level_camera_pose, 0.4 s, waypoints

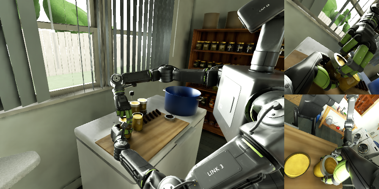R -73 411 729, 0 100 0, 46 0 -89, 65, tips 15 6 125, 24 86 126, 7 87 125, -10 43 56, -22 42 51. L -73 463 732, 44 21 87, 89 0 -45, 60, tips 15 -9 124, 21 -84 125, 4 -85 125, -12 -85 121, -28 -81 109. Base. Camera 527, 1 34 94, 100 -4 0
R482603432500600500546500411065t500500500i500500500m500500500r500500500l500500500 L482616433544521587589500455060t500500500i500500500m500500500r500500500l500500500 B500500500

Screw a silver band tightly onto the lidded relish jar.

R482604433500600500473500404050t503529496i499486499m500484497l501499500 L482616433544521587589500455045t501463491i499520497m501512498r501506500l500502500
